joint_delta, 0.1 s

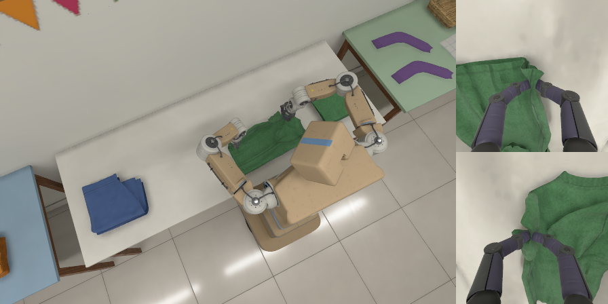R joints 97 16 -110 97 -69 -9 -10, 438 -155 86, 23 0 -97, -97 1 -23, 0, tips 0 -10 144, 0 6 143. L joints 97 19 -118 98 -62 -9 -12, 427 180 56, 19 0 -98, 98 0 19, 0, tips 0 10 144, 0 -7 143. Torso joints 497. Base. Camera -81 423 1512, 30 -12 -94, -43 -90 -2

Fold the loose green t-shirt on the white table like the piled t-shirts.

R493506498547497462538500t500519490i500476486 L496506499534501466523499t500481490i500526485 B500500500
